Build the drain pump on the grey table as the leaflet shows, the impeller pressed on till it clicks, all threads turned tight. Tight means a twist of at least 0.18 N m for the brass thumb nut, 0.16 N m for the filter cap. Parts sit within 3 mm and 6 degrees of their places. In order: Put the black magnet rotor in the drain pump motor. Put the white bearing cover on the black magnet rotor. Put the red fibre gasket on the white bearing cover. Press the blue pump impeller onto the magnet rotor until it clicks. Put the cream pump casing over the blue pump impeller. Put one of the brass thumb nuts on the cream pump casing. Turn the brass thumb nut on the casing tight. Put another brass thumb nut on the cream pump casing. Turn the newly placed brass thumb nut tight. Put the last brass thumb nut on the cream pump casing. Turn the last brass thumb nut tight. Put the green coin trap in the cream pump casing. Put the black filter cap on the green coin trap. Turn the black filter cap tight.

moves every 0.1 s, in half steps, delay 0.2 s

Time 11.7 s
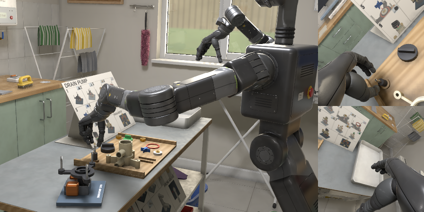C514 R558546669500600500421500562096t515488623i521606624m504606625r487607622l472604602e633532698 L443618573500600500578500438030t515475624i524431625m507431625r490460566l479461559e500560489

hold
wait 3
L502494500
hold
L502494500
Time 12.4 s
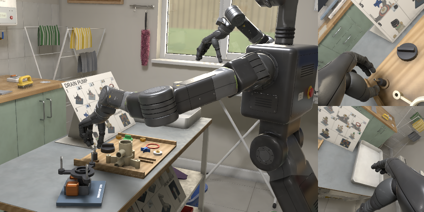C514 R558546669500600500421500562096t515488623i521606624m504606625r487607622l472604602e633532698 L443618573500600500579500438030t515475624i524430625m507431625r490460566l479461559e500560489

hold
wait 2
L504508501
L504518501
L506526501
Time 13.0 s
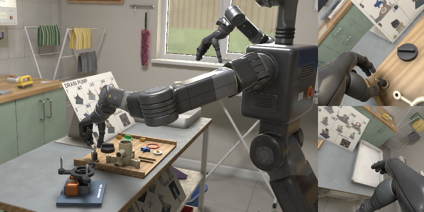C514 R558546669500600500421500562096t515488623i521606624m504606625r487607622l472604602e633532698 L443618573500600500579500438030t515475624i524430625m507431625r490460566l479461559e500560489

L504526501
L504526501
L502522500
L502516500
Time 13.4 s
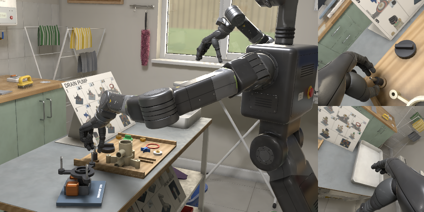C514 R558546669500600500421500562096t515488623i521606624m504606625r487607622l472604602e633532698 L443624573500600500579500438030t515475624i524430625m507431625r490460566l479461559e500562490

L502510500
L502504500
hold
L502498500
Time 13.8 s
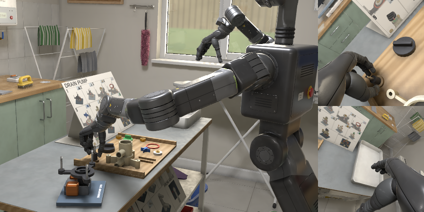C514 R558546669500600500421500562096t515488623i521606624m504606625r487607622l472604602e633532698 L443627573500600500579500438030t515475624i524430625m507431625r490460566l479461559e500563490

Lt500498500i500503500m500503500
Lt500496500i500505500m500505500
Lt500496500m500505500
Lt500496500i500505500m500505500
Lt500496500i500505500m500505500
Lt500496500i500505500m500505500
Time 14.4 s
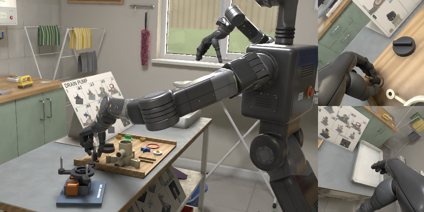C514 R558546669500600500421500562096t515488623i521606624m504606625r487607622l472604602e633532698 L443627573500600500579500438021t515472624i524435625m507436625r490460566l479461559e500564490

Lt500496500i500505500m500506500
Lt500501500i500505500m500500499
Lt500496499i500502499m500502499
Lt500490497i499503498m499504497r500500498l500500498
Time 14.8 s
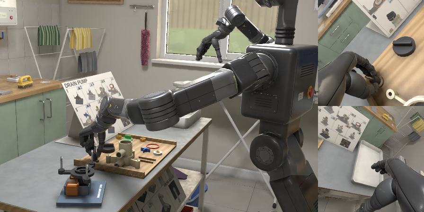C514 R558546669500600500421500562096t515488623i521606624m504606625r487607622l472604602e633532698 L443627573500600500579500438014t515469625i524440626m507440626r490460566l479461559e500564490

Lt501486496i499504498m499506498r500500497
Lt501489497i499504499l500500497
Lr500500497
Lr500500497l501499498
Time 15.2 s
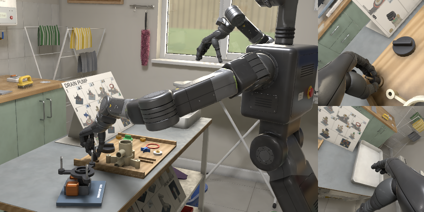C514 R558546669500600500421500562096t515488623i521606624m504606625r487607622l472604602e633532698 L443627573500600500579500438012t515468624i524441625m506440625r490460563l479461557e500564490

Li499505498r500500497l501499498
hold
Lr500500497l500500498
Lt501489497l500500498
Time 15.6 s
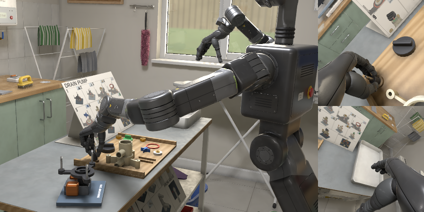C514 R558546669500600500421500562096t515488623i521606624m504606625r487607622l472604602e633532698 L443627573500600500579500438012t515468624i524441625m506440625r490460560l479460555e500564490

Lr500499497l500500498
Ll500499498
L502490500
L502478500t500489497r499499499
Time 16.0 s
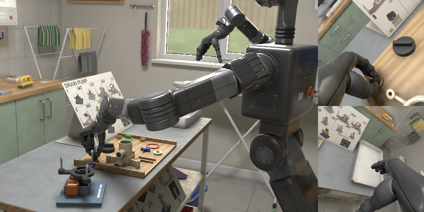C514 R558546669500600500421500562096t515488623i521606624m504606625r487607622l472604602e633532698 L443627573500600500579500438012t515468624i524441625m506440625r490459557l479460552e500564490

L501462490
L502452474
L503446452500498500500m500507497r500498499
L503446428t501487496i499506498
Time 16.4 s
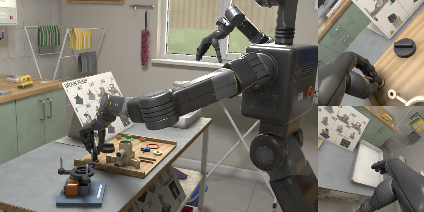C514 R558546669500600500421500562096t515488623i521606624m504606625r487607622l472604602e633532698 L443623572500600500579500438012t515468624i524441625m506440626r490458556l478459551e501561488

L503446411500496500500
L502444403
L502444403500496500500i498506498
L502444403500496500500
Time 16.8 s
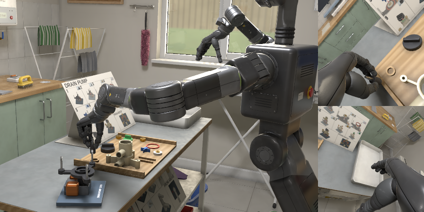C514 R558546669500600500421500562096t515488623i521606624m504606625r487607622l472604602e633532698 L443612557500600500580500440012t515468624i524441625m506440625r490457556l478459551e507550476

L502444403500496500500
L502444403500496500500
L502444405500496500500
L502444403500496498500e552458465
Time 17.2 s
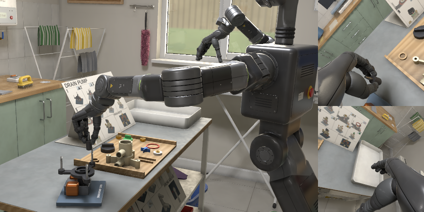C514 R558546669500600500421500562096t515488623i521606624m504606625r487607622l472604602e633532698 L443601537499600500581501442012t515468624i523441625m506440625r490457556l478459551e517538465

L502458407500496498500e549466471
L501480413500496500500
L502510432
L503536456498498500500
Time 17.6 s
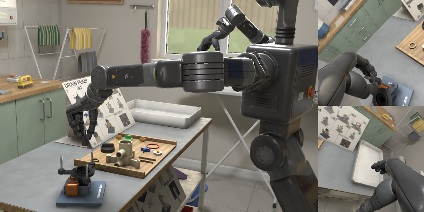C514 R558546669500600500421500562096t515488623i521606624m504606625r487607622l472604602e633533698 L444592518500600501583501444012t515468624i523441625m506440625r490457556l478459551e527530459

L501550480
L501552494
L500542500
L502532502
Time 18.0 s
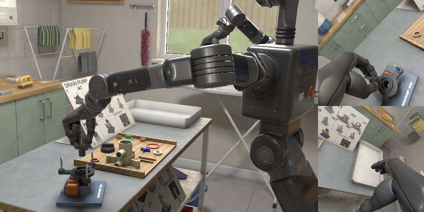C514 R558546669500600500421500562096t515488623i521606624m504606625r487607622l472604602e633533698 L444601509500600500584500445012t515468624i523441625m506440625r490457556l478459551e528529459

L502518502
hold
hold
hold
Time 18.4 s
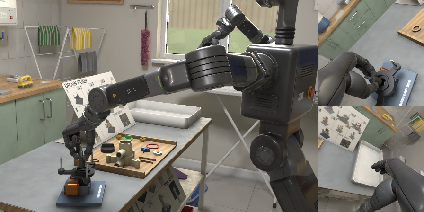C514 R558546669500600500421500562096t515488623i521606624m504606625r487607622l472604602e633533698 L444606509500600500584500445012t515468624i523441625m506440625r490457556l478459551e527530459

hold
hold
L499498504
hold
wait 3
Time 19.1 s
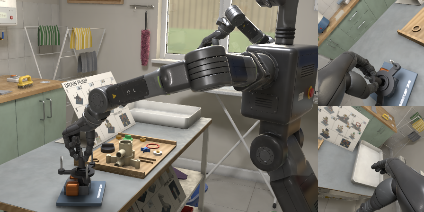C514 R558546669500600500421500562096t515488623i521606624m504606625r487607622l472604602e633533698 L443606509500600500584500445012t515468624i523441625m506440625r490457556l478459551e527531459

L504498503
L505498505
L505498505
L506500503
L504504503t500487496m500508497
L502508502
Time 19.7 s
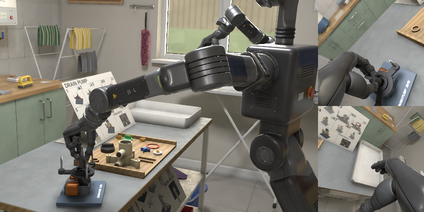C514 R558546669500600500421500562096t515488623i521606624m504606625r487607622l472604602e633533698 L444606510500600500584500445012t515468624i523441625m506440625r490457556l478459551e527530459

L500510502
L500510500
L502508502
L502508502
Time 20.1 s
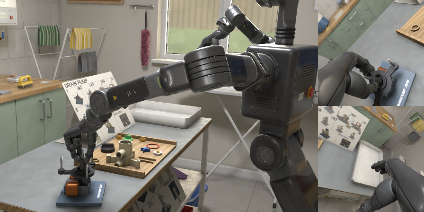C514 R558546669500600500421500562096t515488623i521606624m504606625r487607622l472604602e633533698 L444608510500600500584500445012t515468624i523441625m506440626r490457556l478459551e526531460

L502508502
L502508502
L502510502
L502510502
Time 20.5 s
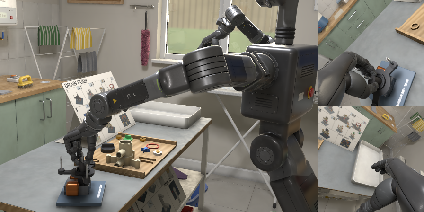C514 R558546669500600500421500562096t515488623i521606624m504606625r487607622l472604602e633533698 L444610510500600500584500445012t515467624i523441625m506440626r490457556l478459551e526531460

L502510500
L502506500
hold
hold
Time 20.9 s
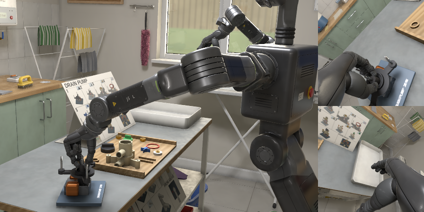C514 R558546669500600500421500562096t515488623i521606624m504606625r487607622l472604602e633533698 L444613510500600500584500445012t515468624i523441625m506440626r490457556l478459551e525532460

hold
Lt500493498i500503499m500504498
Lt501500500i500501500m500501500
Lt500501500i500499500m500499500
Lt500502500i499498500m500499500
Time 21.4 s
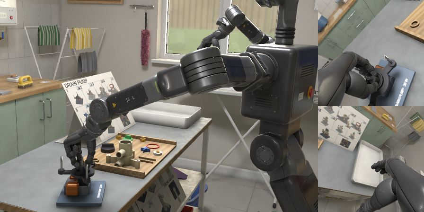C514 R558546669500600500421500562096t515488623i521606624m504606625r487607622l472604602e633533698 L444613510500600500584500445013t515468624i524441625m506440626r490457556l478459551e525532460

Lt500503500i499498500m500498500
Lt500504500i500497500m500498500
Lt500505500m500497499
Lm500498499
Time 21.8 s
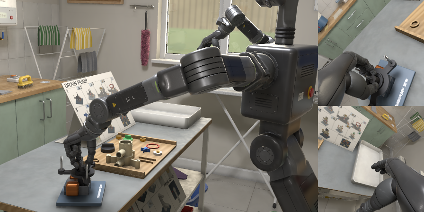C514 R558546669500600500421500562096t515488623i521606624m504606625r487607622l472604602e633533698 L444613510500600500584500445016t515469624i523438625m506437626r490457556l478459551e525532460

Lt500504501m500499500
L502498502t500499500
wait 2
L502494502
L502488502
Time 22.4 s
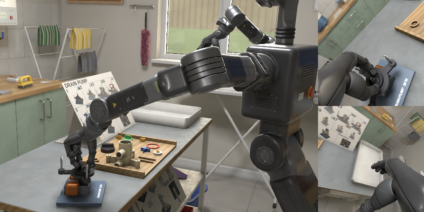C514 R558546669500600500421500562096t515488623i521606624m504606625r487607622l472604602e633533698 L444613510500600500584500445021t515472624i523437625m506435626r490457556l478459551e525532460

L500482502i500499500m500499500r500501501l500501501
L500476502r500501502l501502503
L502474502i500499500r500502506l500502505
L502474502r500501504
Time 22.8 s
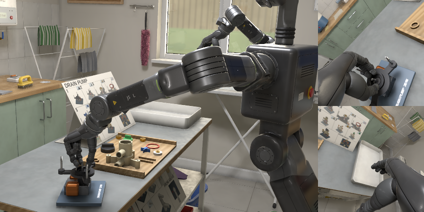C514 R558546669500600500421500562096t515488623i521606624m504606625r487607622l472604602e633533698 L444610510500600500584500445022t515472624i524436625m506435626r490458557l478460552e526531460

L502480502r500503504
Lr500502504l501500502
hold
Ll501500502
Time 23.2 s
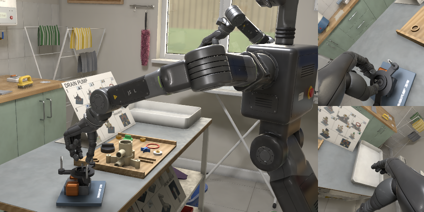C514 R558546669500600500421500562096t515488623i521606624m504606625r487607622l472604602e633533698 L444607510500600500584500445022t515472624i524435625m506434626r490461563l478461557e527530459

Lr500499501l500500502
L502496502t500503500i500496500m500497499r500499501
L502484502t500509500i500491500m500491499r500499501
L501470504t500512501i500488500m500489500
L510460514500502500500
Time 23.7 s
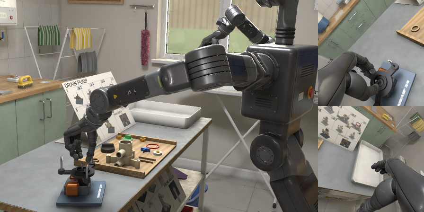C514 R558546669500600500421500562096t515488623i521606624m504606625r487607622l472604602e633533698 L444606510500600500584500445029t515475624i524431625m506431625r490460565l479461559e527530459

L522460532500506500500i500496500
L536474556500510500500t500501500
L549494576500514500500
L558506588500518500500
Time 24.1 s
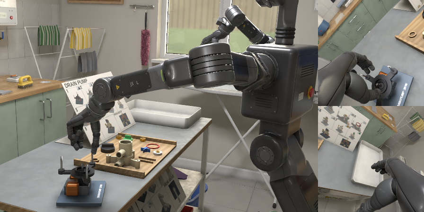C514 R558546669500600500421500562096t515488623i521606624m504606625r487607622l472604602e633533698 L448599515500600500582500442046t515484625i524423625m506423626r490460566l479461559e529528459

L561508594500522500500
L563508594500524500500
L565510595500524498500
L563508594500526498500
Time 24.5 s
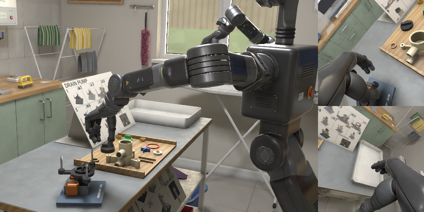C514 R558546669500600500421500562096t515488623i521606624m504606625r487607622l472604602e633533698 L460601533500600500573500431045t515483625i524423625m506423626r490460566l479461559e526530460

L563508594500528500500
L563506594500528500500
L563508594500528500500
L561508592500528500500
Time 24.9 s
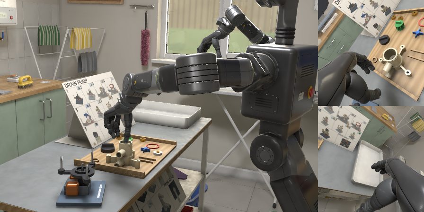C514 R558546669500600500421500562096t515488623i521606624m504606625r487607622l472604602e633532698 L472603552500600500559500419045t515483625i524423625m506423626r490460566l479461559e519536464

L563508594502530500500
L563506592502528500500
L561506592500526500500e450554561
L561508592500524500500e451554570
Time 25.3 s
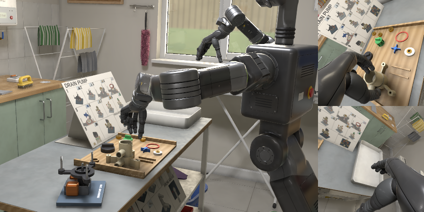C514 R558546669500600500421500562096t515488623i521606624m504606625r487607622l472604602e633532698 L485605571500600500541500409045t515483625i524423625m506423626r490460566l479461559e510547472

L559508590500524500500e454552574
L557514581500520498500e461548573
L550520572500518500500e469546570
L536536554500514500500
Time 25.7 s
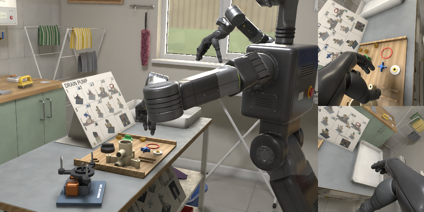C514 R558546669500600500421500562096t515488623i521606624m504606625r487607622l472604602e633532698 L496607589500600500526500403045t515483625i524423625m506423626r490460566l479461559e500558487

L525548534500510500500
L514552516502506500500
L505548505502504500500
L502538500
